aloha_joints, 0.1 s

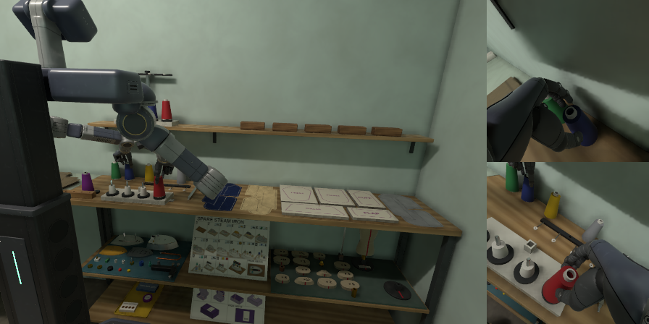R joints 67 47 -100 121 31 -66 47, 417 -95 115, -3 25 -97, 98 20 2, 31, tips 15 22 124, 23 67 125, 6 69 125, -11 43 56, -22 42 51. L joints 22 75 -100 62 31 -79 121, 671 223 97, 30 2 -95, -47 -87 -17, 53, tips 15 -13 124, 24 -80 125, 6 -81 125, -10 -41 66, -21 -39 60. Torso joints 606. Base. Camera -632 -634 522, 96 13 -27, 14 -99 3
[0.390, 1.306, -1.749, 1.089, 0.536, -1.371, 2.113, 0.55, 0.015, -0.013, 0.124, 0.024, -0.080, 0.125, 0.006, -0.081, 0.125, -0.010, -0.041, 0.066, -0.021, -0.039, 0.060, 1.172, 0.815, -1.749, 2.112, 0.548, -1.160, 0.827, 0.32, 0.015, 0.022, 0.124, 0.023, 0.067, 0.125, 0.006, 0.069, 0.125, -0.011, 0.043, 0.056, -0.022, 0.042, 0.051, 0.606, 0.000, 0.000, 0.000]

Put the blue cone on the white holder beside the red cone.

[0.375, 1.283, -1.752, 1.049, 0.520, -1.343, 2.117, 0.54, 0.016, -0.013, 0.124, 0.024, -0.080, 0.125, 0.006, -0.081, 0.125, -0.010, -0.041, 0.065, -0.021, -0.039, 0.060, 1.173, 0.816, -1.748, 2.114, 0.549, -1.161, 0.827, 0.17, 0.019, 0.056, 0.112, 0.021, 0.050, 0.120, 0.006, 0.053, 0.118, -0.011, 0.043, 0.056, -0.021, 0.041, 0.051, 0.607, 0.000, 0.000, 0.000]
